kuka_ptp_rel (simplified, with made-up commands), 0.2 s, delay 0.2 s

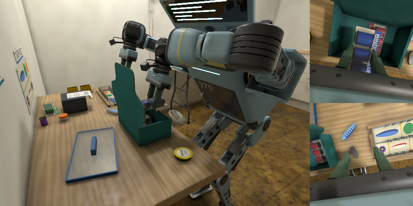R joints 151 55 -92 120 96 -91 64, 494 -245 179, 31 0 -95, 0 -100 0, 54. L joints 147 20 -97 112 91 -83 92, 484 30 120, 31 -1 -95, 0 -100 1, 38. Torso joints 271. Base. Camera 787 588 390, -45 -80 -39, -87 50 -1

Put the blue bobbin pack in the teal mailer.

L: PTP_REL {A1 -1.27, A2 -0.23, A3 -0.75, A4 -1.81, A5 -1.31, A6 0.69, A7 -1.46}
L: GRIP(32.1)
